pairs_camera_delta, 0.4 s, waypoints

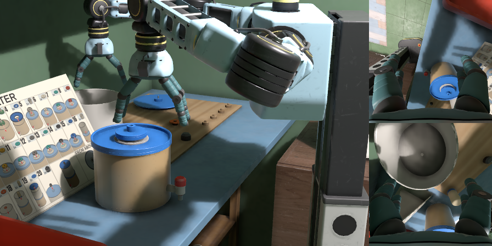R -251 -124 1721, 0 95 30, 98 -6 17, 112, tips 19 -72 127, 19 72 128, -19 72 128, -19 -71 128. L -65 -15 1143, 0 95 32, -99 -5 12, 112, tips 18 66 131, 19 -66 131, -19 -66 131, -19 66 131. Base. Camera 640, 1 -95 -31

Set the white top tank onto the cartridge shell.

R: position x=-41 y=-2 z=+49 rotation rx=+0.6 ry=-0.1 rz=+0.5 thumb thumb_x=+0 thumb_y=+0 thumb_z=+0 index index_x=+0 index_y=+0 index_z=+0 middle middle_x=+0 middle_y=-1 middle_z=+0 ring ring_x=+0 ring_y=+0 ring_z=+0 | L: position x=+0 y=+0 z=+0 rotation rx=-0.1 ry=+0.0 rz=-0.1 index index_x=+0 index_y=+0 index_z=+0 middle middle_x=+0 middle_y=+0 middle_z=+0 ring ring_x=+0 ring_y=+0 ring_z=+0 | base forward=+0 left=+0 turn_left=+0.0
